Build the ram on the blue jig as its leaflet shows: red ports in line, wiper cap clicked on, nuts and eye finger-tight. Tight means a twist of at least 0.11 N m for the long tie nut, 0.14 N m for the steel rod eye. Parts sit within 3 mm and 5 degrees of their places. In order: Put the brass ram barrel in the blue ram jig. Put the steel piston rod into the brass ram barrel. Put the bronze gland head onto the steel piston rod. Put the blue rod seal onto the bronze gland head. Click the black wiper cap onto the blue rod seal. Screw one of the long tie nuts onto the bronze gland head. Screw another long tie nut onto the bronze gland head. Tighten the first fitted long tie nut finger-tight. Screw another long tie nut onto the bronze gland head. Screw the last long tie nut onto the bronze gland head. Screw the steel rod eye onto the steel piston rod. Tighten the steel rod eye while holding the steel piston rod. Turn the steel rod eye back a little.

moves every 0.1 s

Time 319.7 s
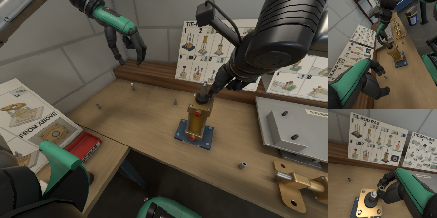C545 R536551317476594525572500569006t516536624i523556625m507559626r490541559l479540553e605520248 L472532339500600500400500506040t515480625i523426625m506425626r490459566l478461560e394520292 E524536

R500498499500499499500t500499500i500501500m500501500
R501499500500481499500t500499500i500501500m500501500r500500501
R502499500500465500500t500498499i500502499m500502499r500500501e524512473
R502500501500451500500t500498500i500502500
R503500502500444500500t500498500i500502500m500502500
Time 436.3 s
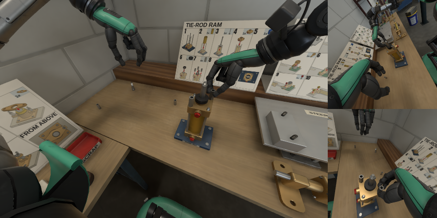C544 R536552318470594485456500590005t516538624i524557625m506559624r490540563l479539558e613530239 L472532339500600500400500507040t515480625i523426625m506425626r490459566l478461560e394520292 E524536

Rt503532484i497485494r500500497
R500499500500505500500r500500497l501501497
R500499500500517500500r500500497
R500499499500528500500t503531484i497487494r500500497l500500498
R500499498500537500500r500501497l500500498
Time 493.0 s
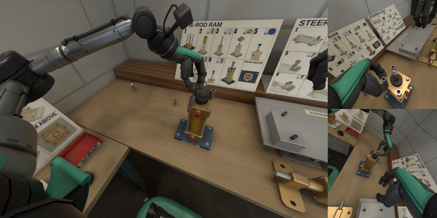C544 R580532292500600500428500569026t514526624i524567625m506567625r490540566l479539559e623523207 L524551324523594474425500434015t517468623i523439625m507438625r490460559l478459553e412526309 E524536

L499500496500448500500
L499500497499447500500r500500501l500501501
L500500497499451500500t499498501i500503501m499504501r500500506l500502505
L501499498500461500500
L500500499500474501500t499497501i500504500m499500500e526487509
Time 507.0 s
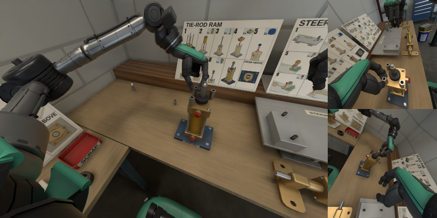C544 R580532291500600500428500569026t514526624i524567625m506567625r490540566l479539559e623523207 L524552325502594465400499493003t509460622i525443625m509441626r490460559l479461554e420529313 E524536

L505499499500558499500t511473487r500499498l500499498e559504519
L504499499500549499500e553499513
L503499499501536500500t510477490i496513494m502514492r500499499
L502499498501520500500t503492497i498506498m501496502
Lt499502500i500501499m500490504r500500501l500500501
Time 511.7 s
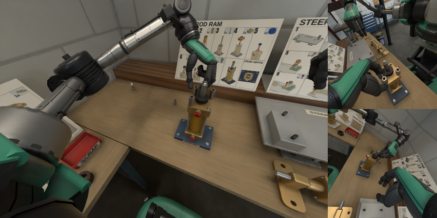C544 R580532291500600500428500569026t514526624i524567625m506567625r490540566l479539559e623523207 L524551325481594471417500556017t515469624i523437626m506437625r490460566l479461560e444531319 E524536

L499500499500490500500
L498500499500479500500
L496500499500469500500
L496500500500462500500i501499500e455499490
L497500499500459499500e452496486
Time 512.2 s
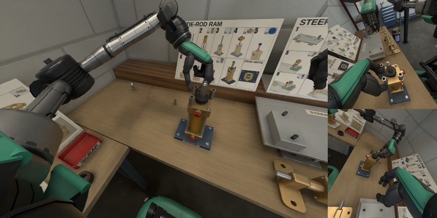C544 R580532291500600500428500569026t514526624i524567625m506567625r490540566l479539559e623523207 L524552325493594466402499519017t515469624i523438626m506437625r490460566l479461560e431532317 E524536

L497500499500458499500
L497499498500458499500
L497499498499458499500
L498499498499459499500
L498500498499459500500t500498500i500502500m500501500
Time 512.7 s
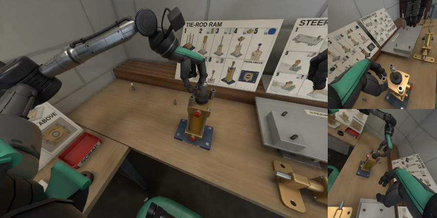C544 R580532291500600500428500569026t514526624i524567625m506567625r490540566l479539559e623523207 L524552324518594470415500448017t515469624i524437626m506437625r490460566l479461560e413529309 E524536

L499500498500465500500t500495500i500506500m500504500e494489495
L499499498500473500500m500504500
L500499499500483500500t500495500i499506500m500505500
L500500499499492500500t501500500i499501499m500505500
Lt501496499i499504499m500501500
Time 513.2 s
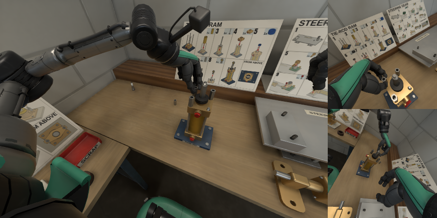C544 R580532292500600500428500569026t514526624i524567625m506567625r490540566l479539559e623523207 L524552324529594480443500418009t514466625i524442626m507442626r490460566l479461560e411526308 E524536

Lt503482493i498510496m499506496r500500498l500500498
Lt503474489i497515494m499510494r500500497
Lr500500497l501500497
L500500501501509500500t504476490m499512494r500500497
L500500502501521500500t505476490m499513494r500500497l501499497
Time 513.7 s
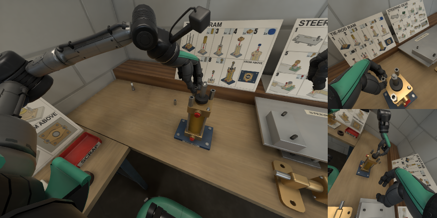C544 R580532292500600500428500569026t514526624i524567625m506567625r490540566l479539559e623523207 L524552324528594479440500420006t513463624i524444625m506441625r490460563l479461557e411526308 E524536

L501500503500532500500t505474489i497514495r500500497
L501500503500538500500t505471486i497515494m500515492r500500497l500500498
L502500503500542500500t503468484i497516493m500515492r500499497l500500498
L502499502500542500500l500500498e527505514
L503499502500541500500t499468484r500499498l500499498
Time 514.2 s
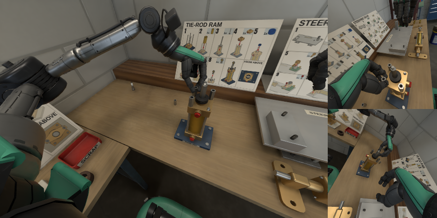C544 R580532291500600500428500569026t514526624i524567625m506567625r490540566l479539559e623523207 L524552324509594467404500473004t520463624i525444625m503444623r490459558l479460553e418530312 E524536

L502499501500539500500t497468484i495516493m502512494r500499498
L501498501500527500500
L501498501499513500500t493470484m502514493r499499499l500499499
Lt497470484i496517492m500514493r499499499
hold
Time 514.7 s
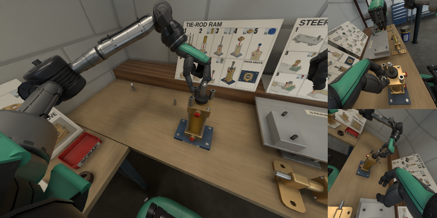C544 R580532291500600500428500569026t514526624i524567625m506567625r490540566l479539559e623523207 L524552324497594466401500511003t524462624i525445625m506443624r490458556l478459551e427532316 E524536

Lt497473488i496514494m500512495
Lt498490497i498503499m502506498
Lt500503501i500496501m502500500
Lt499503501i500497501m501499500
Lt499504500i499497500m501498499
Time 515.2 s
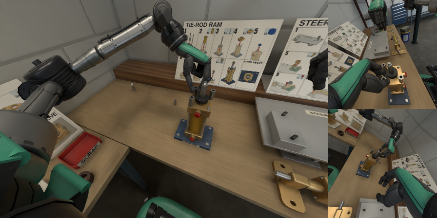C544 R580532291500600500428500569026t514526624i524567625m506567625r490540566l479539559e623523207 L524552324497594466401500511005t526462624i526443626m506442624r490458556l478459551e428532316 E524536

Lt499503500i499497500m501498499
Lt498506500i500495500m500496500r500500501l500500501
L500500500500500500500t495506500i500493499m500494501r500501502
Lt493505500i499495499m500496501r500502506l501502505
Lt493503500i499498500m500499501r500501504l500501503
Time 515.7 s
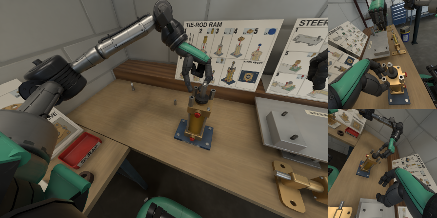C544 R580532291500600500428500569026t514526624i524567625m506567625r490540566l479539559e623523207 L524552325496594465401500511019t520470624i525436625m506435624r490459559l478459553e428531316 E524536

Ll501502503
Lr500500502l501501503
Lt499500500l501501503
Lr500500502
Lr500500502l500500502
Lr500500502
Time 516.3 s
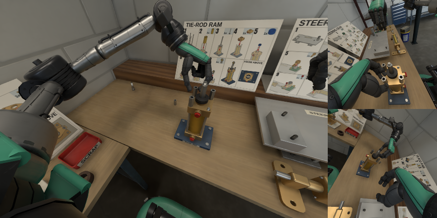C544 R580532291500600500428500569026t514526624i524567625m506567625r490540566l479539559e623523207 L524552325496594465401500511020t516471624i524435625m506436625r490459565l479461559e428531316 E524536

Lt499500500r500500502
hold
L499499499
hold
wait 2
L500500500500487500500
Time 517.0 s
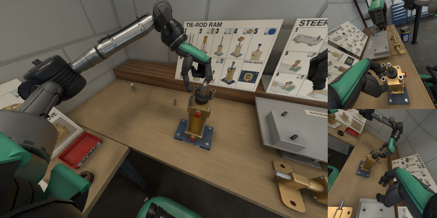C544 R580532291500600500428500569026t514526624i524567625m506567625r490540566l479539559e623523207 L524552324496594465401500511020t515471624i524435625m506436625r490459566l479461560e428531316 E524536

L499500500500473500500
L497499499500461500500e464491485
L496499498500456500500
L496499497500453499500
L498499497500454499500t500499500i499503500m500502500
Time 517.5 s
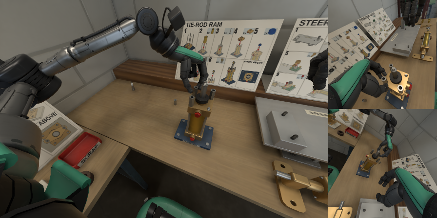C544 R580532291500600500428500569026t514526624i524567625m506567625r490540566l479539559e623523207 L524552324517594470414500449020t515471624i524435625m506436625r490459566l479461560e413528309 E524536

L499499497499462499500t500496500i499505500m500504500
L500499498499472500500i500505500m500505500
L500500500500483500500t500497500i500505500m500505500
L500500500500492500500t500497501i500500499m500499500
Lt500497501i500499500m500498500
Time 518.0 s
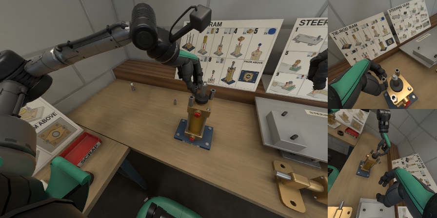C544 R580532291500600500428500569026t514526624i524567625m506567625r490540566l479539559e623523207 L524552324529594481444500417011t515467624i524441625m506441625r490459566l479461560e411525308 E524536

L499500499t500501500i500501500m500501500
Lt501490496i499508498m500508497r500500499l500499499
L500500500500502500500t502479491i498513496m499513495r500500497l501500497
L501500500500512501500t503472487i497516494m499515493l501500497e498498499
L500500501500524501500r500500497l501499497
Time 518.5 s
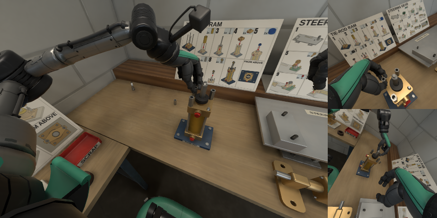C544 R580532291500600500428500569026t514526624i524567625m506567625r490540566l479539559e623523207 L524552324528594479440500420006t515463623i524444625m506441625r490459563l479461557e411525308 E524536

L501500502500534500500m500516492r500500497l501499497
L501500503500539500500
L502499502500542500500r500500497l500500498
L503499500500542500500
L502499500500541499500t497473488r500499497l500500498
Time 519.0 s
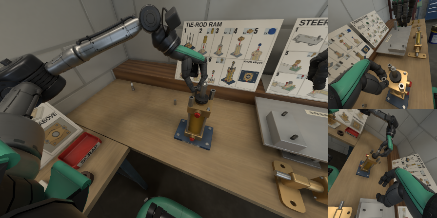C544 R580532291500600500428500569026t514526624i524567625m506567625r490540566l479539559e623523207 L524552324508594467403500475006t521464624i524444625m508443625r490460559l479460553e418529312 E524536

L501499499500537500500
L500498499500524500500t493473487m498513494r500499498l500499498
hold
Lt489473487m498511495r500499499l500499499
L497498498499501501500
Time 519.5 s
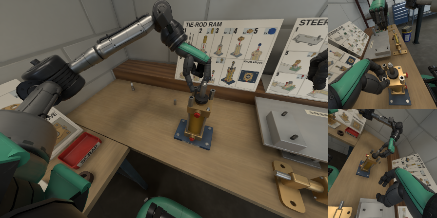C544 R580532291500600500428500569026t514526624i524567625m506567625r490540566l479539559e623523207 L524552325498594466400501509004t524463624i524444625m507444624r490458556l478459551e427531315 E524536

Lt488473487r499499499l500499500
hold
L498499500t496481492i498509496m500509496r500499500
Lt496493498i499503499m500503499r501500500
Lt500501500i500499500m500499500l500501500
Lt500501500i500499500
Lt500502500i500499500m500498500
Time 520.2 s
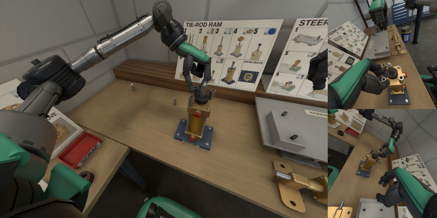C544 R580532291500600500428500569026t514526624i524567625m506567625r490540566l479539559e623523207 L524552324497594466401500510008t524464624i524441625m505443624r491457556l478459551e427531316 E524536

Lt499503500i500499500m500498500
Lt498505500i500496499m500495500r500501502l501500501
Lt495504500i499495499m501495500r499501502l501502503
Lt494503501m501496501r499502506l501501505
Lt495502501i500498501r500501504l500501503
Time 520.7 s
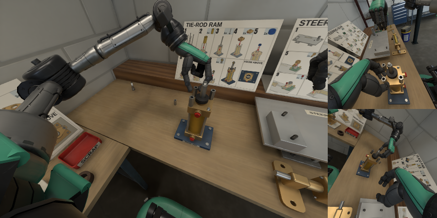C544 R580532291500600500428500569026t514526624i524567625m506567625r490540566l479539559e623523207 L524552324496594465401500510019t519470624i523436625m506437624r490459559l479461554e428531316 E524536

Ll500500502
Lt498500500r500500502l500500502
hold
Lr500500502
Lr500500502l500500502
L500498500r500500502
L500491500r500500502e500493500
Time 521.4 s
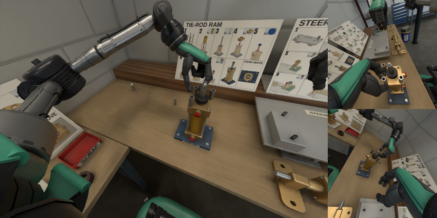C544 R580532291500600500428500569026t514526624i524567625m506567625r490540566l479539559e623523207 L524552324496594465401500510020t515471625i524435626m506436625r490460565l478461559e428531316 E524536

L500483500t500502500i500498500m500497500l501500501
L498481504502499500500t500504500i500497500m500496500
L496485509504498500500
L493499519506496500500
L490516528508495500500
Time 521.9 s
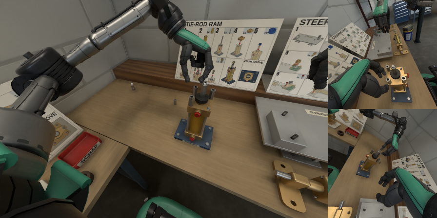C544 R580532291500600500428500569026t514526624i524567625m506567625r490540566l479539559e623523207 L523545328497595470400500507027t515474625i524432626m506432625r490460566l479461559e427527316 E524536

L487532536509494500500
L486540540509494500500
L485544540509495500500e491512497
L485545540509495500500e492511497
L486545539509495500500e494512497
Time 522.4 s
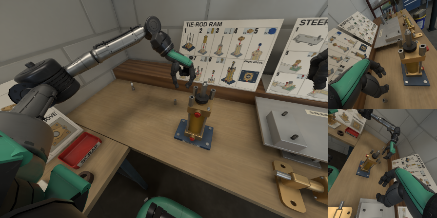C544 R580532291500600500428500569026t514526624i524567625m506567625r490540566l479539559e623523207 L516565349500599485400499498027t515475625i524432626m506432625r490460566l479461559e423533314 E524536

L487547537509495500500e496514498
L488547533509495500500e497515498
L490548527508495500500e497515498
L494538517506496500500
L497528508504498500500
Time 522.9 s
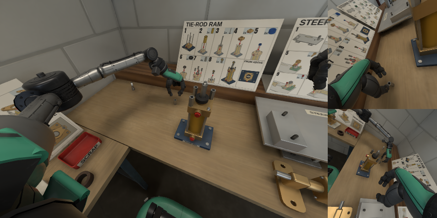C544 R580532291500600500428500569026t514526624i524567625m506567625r490540566l479539559e623523207 L511588364500600497401500490027t515475625i524432626m506432625r490460566l479461559e421540313 E524536

L499514502503499500500
hold
hold
hold
hold
L500503500
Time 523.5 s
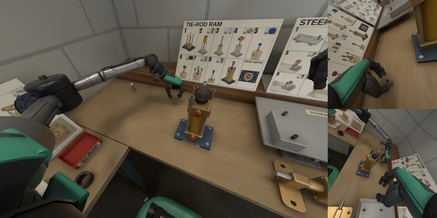C544 R580532291500600500428500569026t514526624i524567625m506567625r490540566l479539559e623523207 L510592365500600500401500489027t515475625i524432626m506432625r490460566l479461559e421541313 E524536

L501508500
L501513500
L500514500
L500513500
L500510500
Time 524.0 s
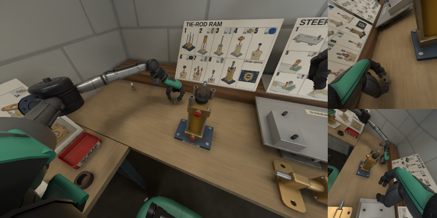C544 R580532291500600500428500569026t514526624i524567625m506567625r490540566l479539559e623523207 L511598365500600500401500489027t515475625i524432626m506432625r490460566l479461559e421544312 E524536

L500506500
hold
hold
Lt500496500i500504500m500503500
Lt500493500i500506500m500505500
